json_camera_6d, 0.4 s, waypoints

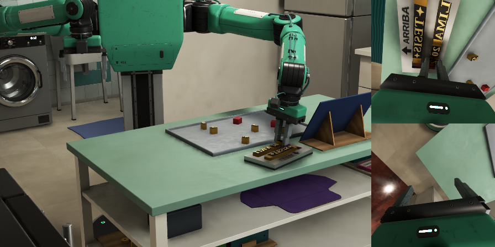R -311 -147 1726, 2 96 29, 99 -6 11, 110. L 294 49 1713, -8 92 39, -69 -33 64, 20. Base. Camera 1450, -2 -96 -29
{"right": {"position": [-0.311, -0.147, 1.726], "rotation": [-0.121, -0.286, 0.951, 0.992, -0.055, 0.109], "gripper": 0.110}, "left": {"position": [0.294, 0.049, 1.713], "rotation": [-0.716, 0.214, -0.665, -0.694, -0.332, 0.639], "gripper": 0.020}, "base": [0.000, 0.000, 0.000]}

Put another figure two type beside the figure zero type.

{"right": {"position": [-0.311, -0.147, 1.726], "rotation": [-0.121, -0.286, 0.951, 0.992, -0.055, 0.110], "gripper": 0.110}, "left": {"position": [0.294, 0.053, 1.714], "rotation": [-0.711, 0.213, -0.670, -0.702, -0.280, 0.655], "gripper": 0.000}, "base": [0.000, 0.000, 0.000]}
